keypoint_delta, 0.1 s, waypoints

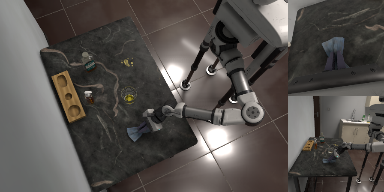R 4 1333 295, -62 73 -30, -43 1 90, 9. Base. Camera 2102, 2 94 34, 100 -2 0

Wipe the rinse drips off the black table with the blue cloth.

R504507566496498506500498498 B500500500
